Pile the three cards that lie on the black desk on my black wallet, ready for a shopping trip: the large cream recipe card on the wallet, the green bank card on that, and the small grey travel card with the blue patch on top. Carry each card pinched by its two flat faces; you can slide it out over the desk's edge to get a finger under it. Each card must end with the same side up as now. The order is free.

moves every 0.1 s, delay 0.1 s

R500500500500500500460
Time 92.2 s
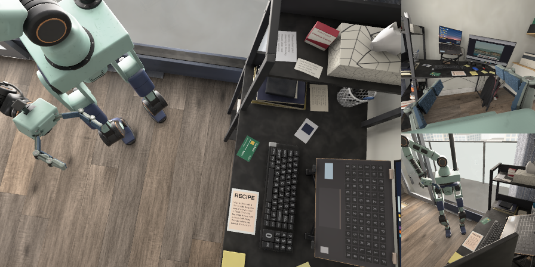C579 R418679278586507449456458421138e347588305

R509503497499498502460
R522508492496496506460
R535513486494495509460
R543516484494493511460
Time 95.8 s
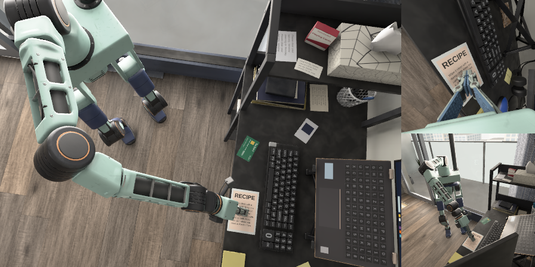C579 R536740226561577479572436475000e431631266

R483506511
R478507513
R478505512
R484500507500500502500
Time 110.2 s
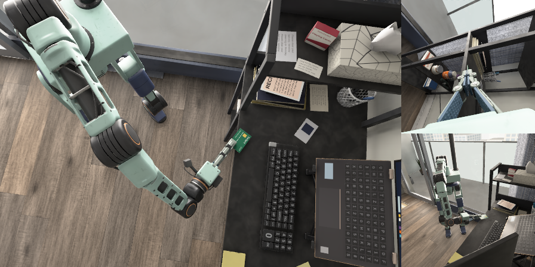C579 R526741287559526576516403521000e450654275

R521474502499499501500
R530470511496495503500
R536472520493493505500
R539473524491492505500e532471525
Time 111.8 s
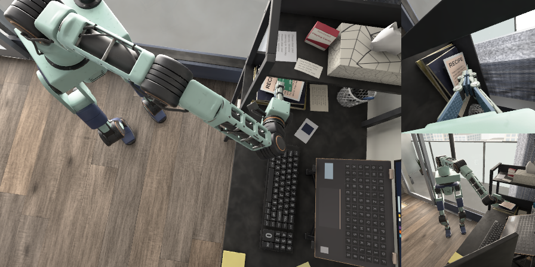C579 R568718333528550582516413547000e481635306

hold
R501501501
R502506504
R504511508
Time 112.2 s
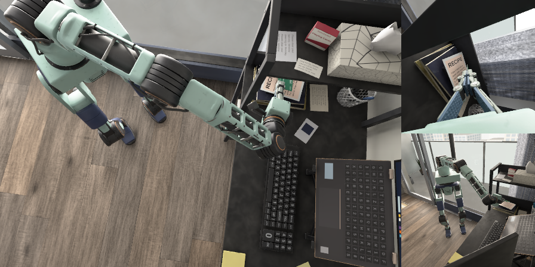C579 R568718333528550582516413547000e481635306

R503512507
R502510504500500500514
R501505501
hold
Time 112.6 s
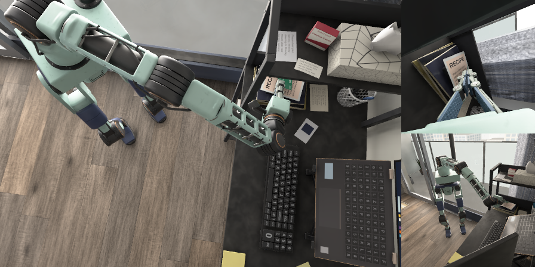C579 R570722336528550582516413547006e482640308

hold
hold
hold
R498507495495500502500
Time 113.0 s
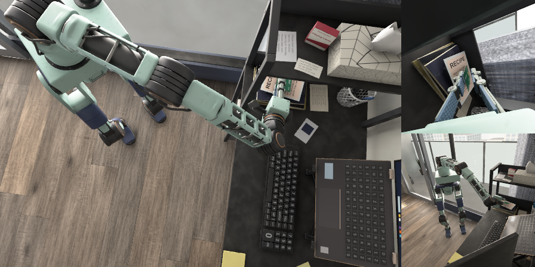C579 R570723336528550582516413547020e482640308

R497512491491500503500
R496509489
R496504488498500501500
R496501486
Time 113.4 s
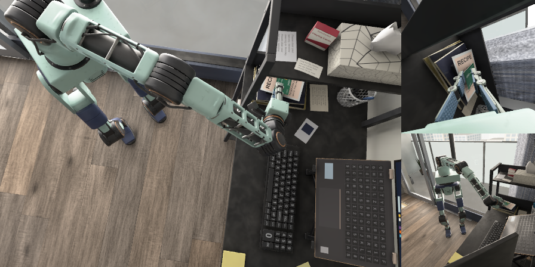C579 R568726332527557578518418554020e483639309

R495499487
R495497485
R495494483500501500480
R495495477498505501500e496485495
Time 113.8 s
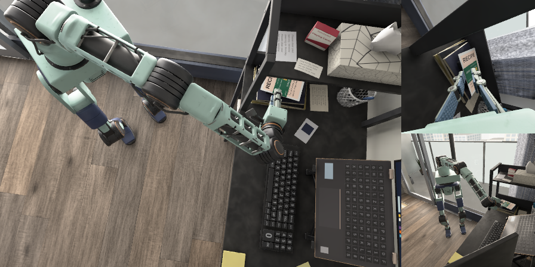C579 R566725325527558577519418554020e481639306

R495498470496511502500
R498501464495516502500
R502504461495520503500
R507506470496522503500
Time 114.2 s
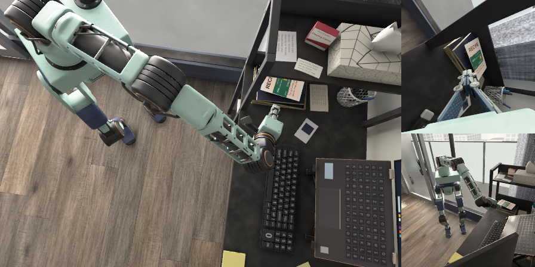C579 R564725312539562568531422554000e478630302

R511507481498523502500
R515509488499523501500
R519510490499524501500
R520511492499523502500
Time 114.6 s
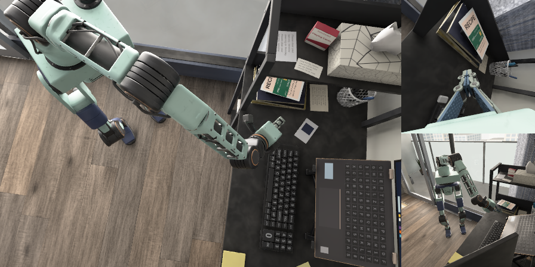C579 R570728303558565548550424541000e475622300

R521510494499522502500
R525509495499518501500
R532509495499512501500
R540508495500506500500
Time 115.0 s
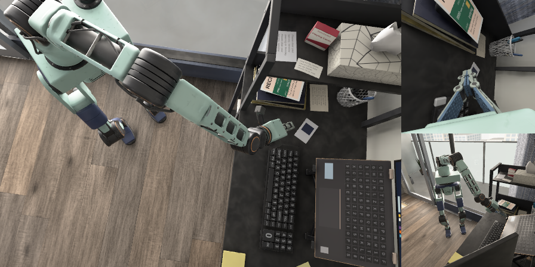C579 R581732300569567529562426525000e476621302

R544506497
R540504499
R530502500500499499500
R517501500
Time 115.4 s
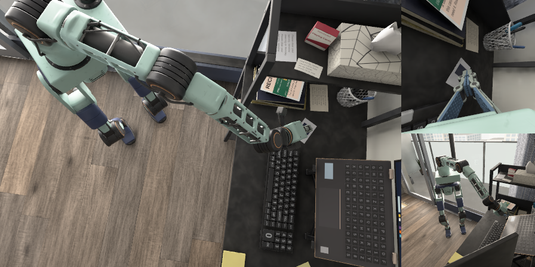C579 R598735299569567527563426524000e484636311

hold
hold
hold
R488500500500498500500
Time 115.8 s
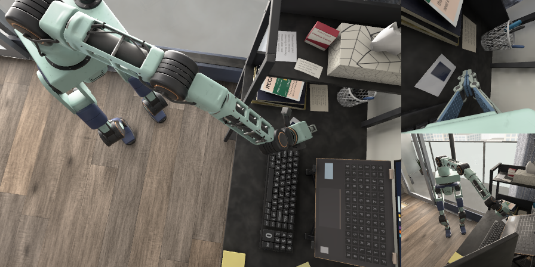C579 R601735299569567527562426524000e485643313

R476500501499495500500
R473499500499494500500
R476500501500494500500e495484492
R485500501e497490496
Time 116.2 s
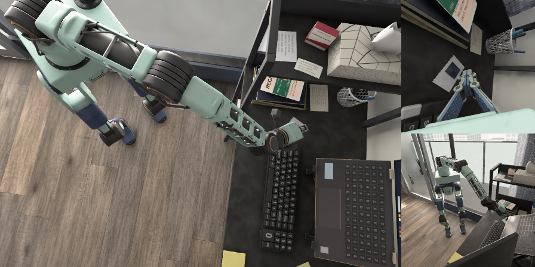C579 R591735299568567531560426529000e482635308

hold
hold
hold
R500510500
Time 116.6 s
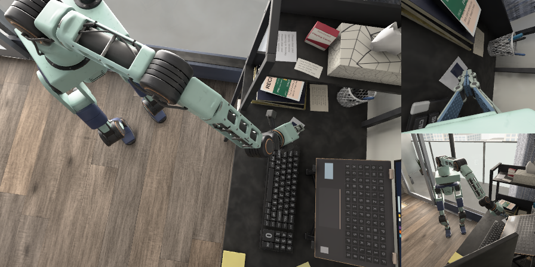C579 R589735299567567533560425530000e482633307

R500520500
R500520500
R498512500500500500500
R486508501
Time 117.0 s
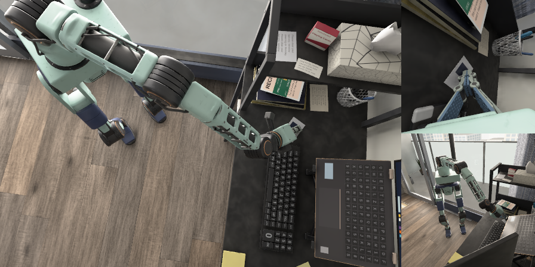C579 R589740299567566533559425530000e482638307

R472508503
R461508505
R458508507
R456508508500499503500
